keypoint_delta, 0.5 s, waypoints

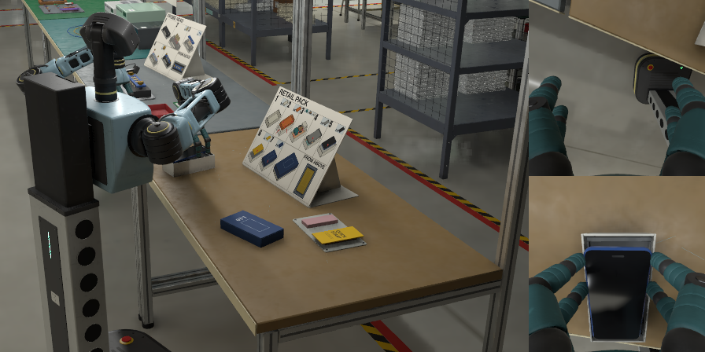R -221 894 2440, 15 98 10, 57 0 -82, 64, tips 19 -39 131, 19 41 131, -19 41 131, -19 -40 131. L -498 765 2522, 0 100 0, 68 0 -73, 112, tips 19 66 131, 19 -66 131, -19 -66 131, -19 66 131. Base. Camera 962, 0 38 93, 100 -1 0

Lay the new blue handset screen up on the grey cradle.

R500501499492500513509499488t500491500i500508500m500508500r500492500 L500500500500500500500500500 B500500500
